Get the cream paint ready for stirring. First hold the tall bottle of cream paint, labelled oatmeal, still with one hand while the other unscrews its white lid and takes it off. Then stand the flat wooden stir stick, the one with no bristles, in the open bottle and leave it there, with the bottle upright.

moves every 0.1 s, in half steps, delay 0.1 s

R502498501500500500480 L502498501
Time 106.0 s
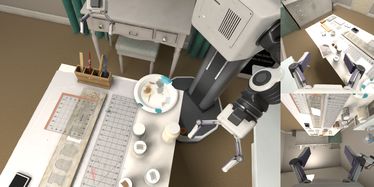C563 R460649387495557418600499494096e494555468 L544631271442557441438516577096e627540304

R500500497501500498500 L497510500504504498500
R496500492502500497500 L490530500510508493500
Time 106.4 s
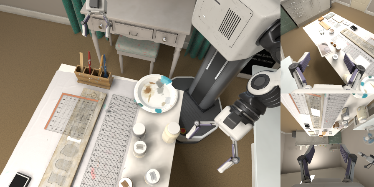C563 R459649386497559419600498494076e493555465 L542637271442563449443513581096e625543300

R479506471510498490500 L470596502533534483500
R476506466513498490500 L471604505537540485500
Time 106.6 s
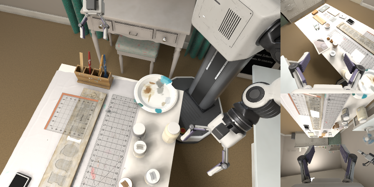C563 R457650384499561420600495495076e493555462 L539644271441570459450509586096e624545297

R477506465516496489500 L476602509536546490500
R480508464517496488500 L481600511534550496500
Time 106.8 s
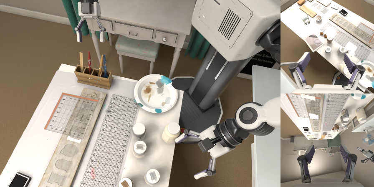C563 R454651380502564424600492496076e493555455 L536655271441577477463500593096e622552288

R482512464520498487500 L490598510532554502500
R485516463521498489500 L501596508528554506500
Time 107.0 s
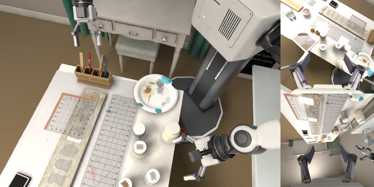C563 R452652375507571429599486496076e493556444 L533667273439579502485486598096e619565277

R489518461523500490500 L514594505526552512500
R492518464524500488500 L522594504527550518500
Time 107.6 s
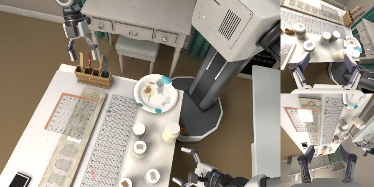C563 R449658364515585450597478491076e494562425 L540693273437561548534466588096e613589264

R502522464531508499500 L544562508512530540500
R502520464532510502500 L545558514511528541500
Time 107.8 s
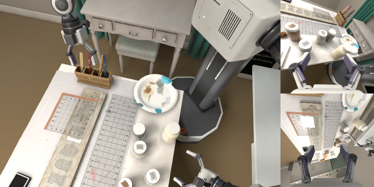C563 R449660360515590459597478487076e496565419 L544700273436550558548467581096e609599261

R504520462530510503500 L547552518510526543500
R506518462531512506500 L547548524509526544500
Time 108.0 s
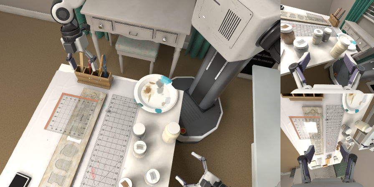C563 R449662356513594469596480481076e498568412 L549706274435538566560472575096e605609260

R508518460530514507500 L548546532509524547500
R509516462530514510500 L546546542511520549500
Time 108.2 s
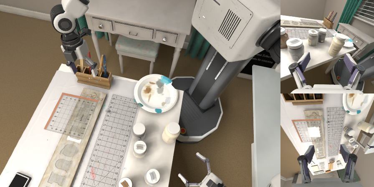C563 R450665350509598481595486473076e501573402 L555712277437522574572483567096e599625261

R508512466527512511500 L531546554510516546500
R507510470521512511500 L512546570508512539500
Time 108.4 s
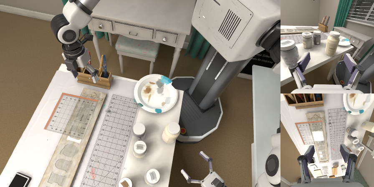C563 R451666346505600491595493468076e503577397 L558717282439509579578492562096e595637263

R506508479514510508500 L495538569506506525500
R505504486511506506500 L485526556503502512500
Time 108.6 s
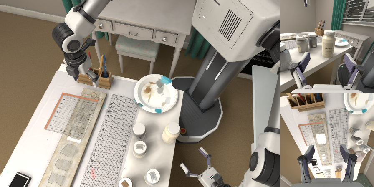C563 R451667344502600496594497465076e504579395 L558721287440502580580498560096e592642265

R505502494 L486512532
R502500497503502502500 L493502515
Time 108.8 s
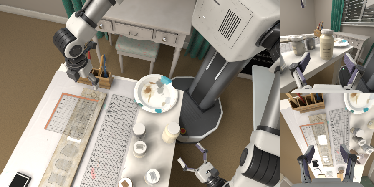C563 R451668343500600500593500463076e505581393 L556723292441500580580500559096e589647268

L499498504
R502498504
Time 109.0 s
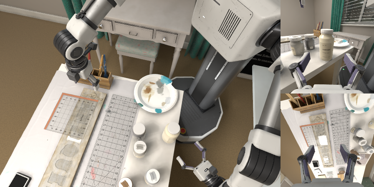C563 R451668342500600501593500463076e505582392 L556724293441500580580500559096e587647269

L500498503500500500500
hold
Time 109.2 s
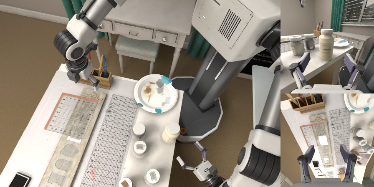C563 R452668342500600501593501463076e505582392 L556724293441500580580500559096e587647269

hold
hold
R502498507 L500496503
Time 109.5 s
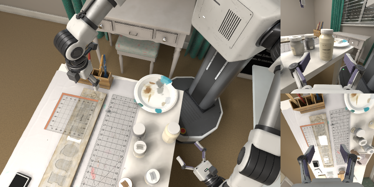C563 R451668342500600500593500463076e505582392 L556724293441500580580500559096e587647269

hold
R502496507 L502496504
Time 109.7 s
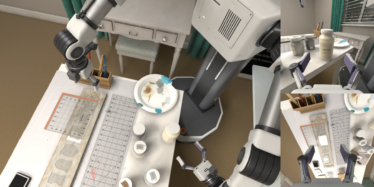C563 R452668343500600500593501463076e506582392 L556724293441500580580500559096e587647269

hold
hold
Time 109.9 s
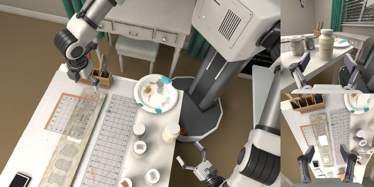C563 R452668343500600500593500463076e506581392 L556723293441500580580500559096e587647269

hold
L487498517
L471498538
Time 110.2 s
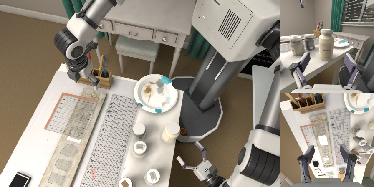C563 R452668343500600500593500463076e506581392 L556723293441500580580500559096e587647269

L452500559
L443500575
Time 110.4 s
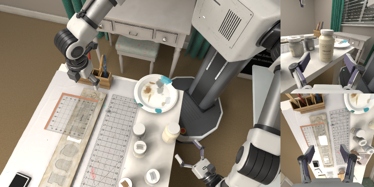C563 R452668343500600501593501463076e506581392 L552724298441500580580500559096e582646271

L442500576
L448498571
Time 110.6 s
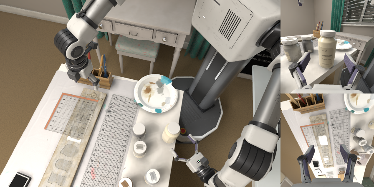C563 R451668343500600501593500463076e506581392 L546724305441500581581500559096e576646274

L462498556
L476498537
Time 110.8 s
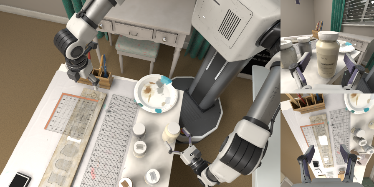C563 R451668343500600500593500463076e506581392 L541724312441500581581500559096e571646277

L488498519
hold
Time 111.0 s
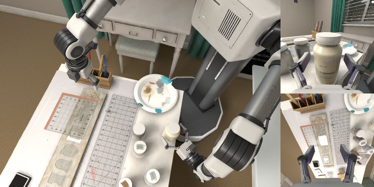C563 R452668343500600500593500463076e506581392 L539724315441500580580500559096e570645279

L500498503
hold
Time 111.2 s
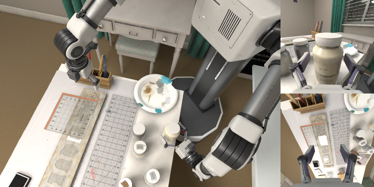C563 R452668343500600501593501463076e506581392 L538724315441500580580500559096e570645279

hold
L500498503500500500460
L500498503500500500460
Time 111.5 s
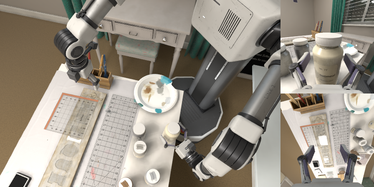C563 R452668343500600500593500463076e506581392 L538724315441500580580500559096e570645279

L500498503500500500460
L500498503498500499460
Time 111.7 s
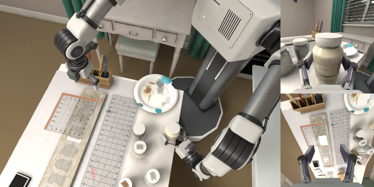C563 R452668343500600500593500463076e506581392 L538724315441500581581500559066e570645279

L500498503498500499490
L502498501500500500490
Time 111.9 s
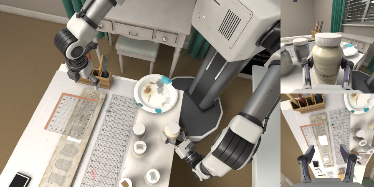C563 R452668343500600500593500463076e506581392 L538724315441500581581500559066e570645279

L502498501500500500490
hold
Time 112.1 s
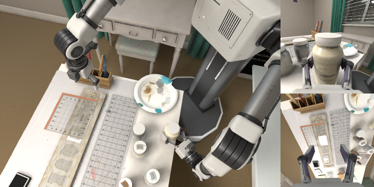C563 R452668343500600500593500463076e506581392 L538724315441499581581500559066e570646279

L500488503
L500470503
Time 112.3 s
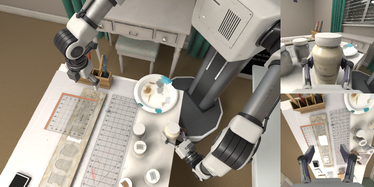C563 R452668343500600500593500463076e506581392 L538724315441500581581500559066e570645279

L494444511500498500500
L483424522500496500500
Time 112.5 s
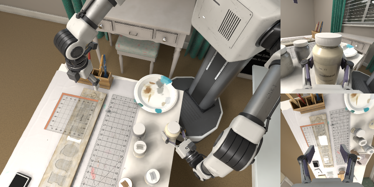C563 R452668343500600501593500463076e506581392 L538719316440500580580500560066e570640277

L470416540500492500500
L454418553500488500500
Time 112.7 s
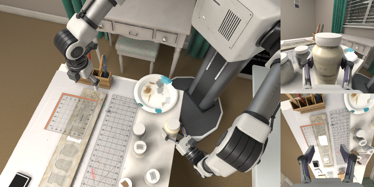C563 R452668343500600501593501463076e506581392 L536713318439500579579500561066e569636276

L444424563500486500500
L439430564502484501500
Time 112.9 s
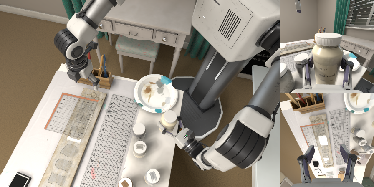C563 R452668343500600501593500463076e506581392 L529703325434501575575500566066e563624280

L434434560502484501500
L426438557499482502500
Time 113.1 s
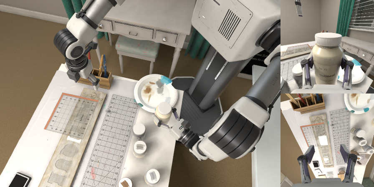C563 R451668343500600501593500463076e506581392 L524699329431500572572500569066e560621282

L418448551499480502500
L409460543500478500500
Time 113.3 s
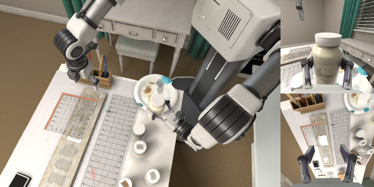C563 R452668343500600501593500463076e506581392 L517693335426501568568500574066e554616289

L401476530502476501500
L394490517502476501500
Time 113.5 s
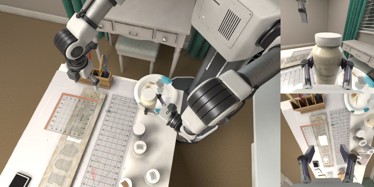C563 R452668343500600501593500463076e506581392 L507690338421501562562500579066e547611299

L395508503500476500500
L393520491500478500500
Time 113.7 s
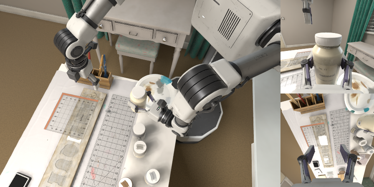C563 R451668343500600500593500463076e506581392 L493690339416500554554500584066e539611312

L395528485500478500500
L398532485500480500500
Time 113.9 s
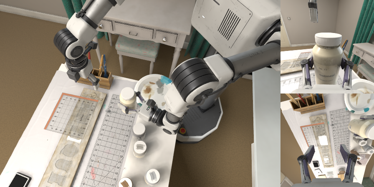C563 R451668343500600500593500463076e506581392 L485692338413500550550500587066e538613315

L400528496500484500500
L399518511498488499500
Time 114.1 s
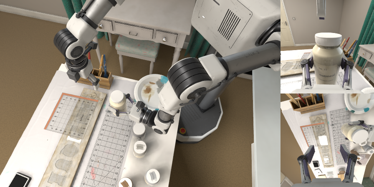C563 R451668343500600500593501463076e506581392 L475696337410500544544500590066e536617318

L401508525498492499500
L403502534
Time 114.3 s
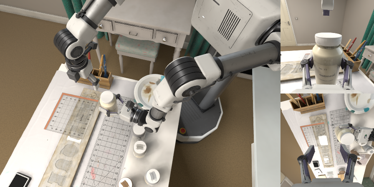C563 R451668343500600500593501463076e506581392 L464698338409500542542500591066e535621322

L420498535
L441494528
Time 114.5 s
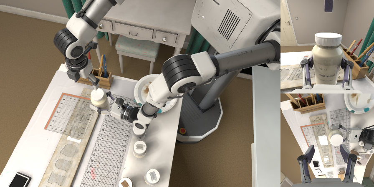C563 R451668343500600500593500463076e506581392 L453699342409500541541500591066e533626329

L467494517500498500500
L486494509
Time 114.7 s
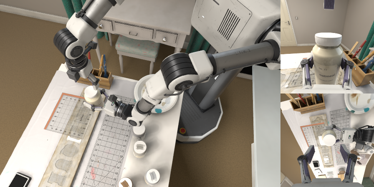C563 R451668343500600500593500463076e506581392 L449699344409500540540500591066e533627330

hold
hold
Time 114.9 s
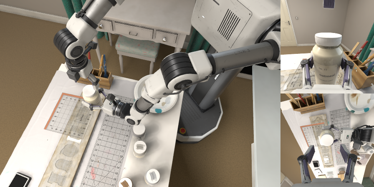C563 R451668343500600500593500463076e506581392 L448698344408500540540500592066e532627331

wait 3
L504496501
hold
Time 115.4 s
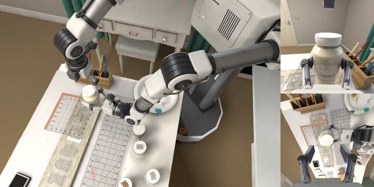C563 R451668343500600500593500463076e506581392 L448698344408500540540500592066e532627331

hold
hold
R503516502
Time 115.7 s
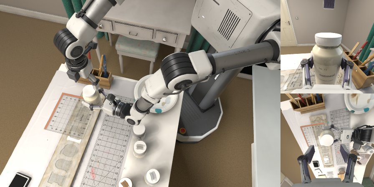C563 R451668343500600500593500463076e506581392 L448698344408500540540500592066e532627331

R503536502
R503554502
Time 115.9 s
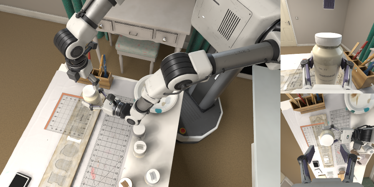C563 R451669343500600500593500463076e506581392 L448698344408500540540500592066e532627331

R503560502
R504550501
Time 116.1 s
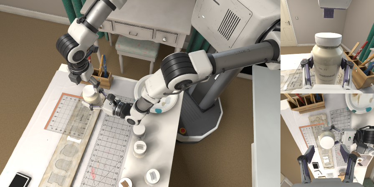C563 R451674343500600501593500463076e505584391 L448698344408500540540500592066e532627331

R504538501
R504518501
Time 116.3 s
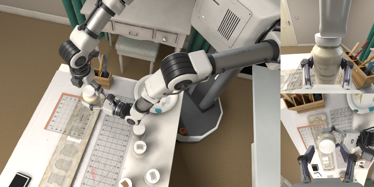C563 R451681343500600501593500463076e503589390 L448698344408500540540500592066e532627331

hold
hold
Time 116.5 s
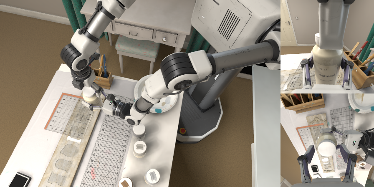C563 R451683343500600501593500463076e503589390 L448698344408500540540500592066e532627331

hold
hold
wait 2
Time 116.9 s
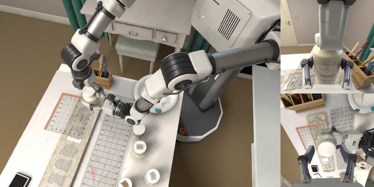C563 R451683343500600500593500463076e503589390 L448698344408500540540500592066e532627331

R504496501
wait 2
R504498501
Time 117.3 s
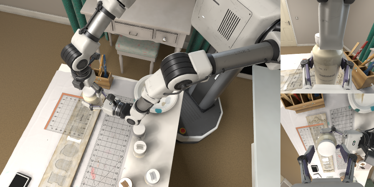C563 R452683343500600500593500463076e503589390 L448698344408500540540500592066e532627331

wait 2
R503498502498500499460
R503498502498500499460
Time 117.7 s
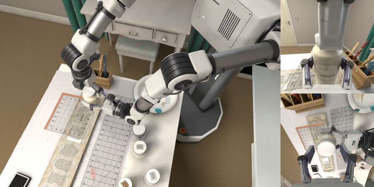C563 R452683343500600500593500463076e503589390 L448698344408500540540500592066e532627331

R503498502500500500460
R504498501500500500460
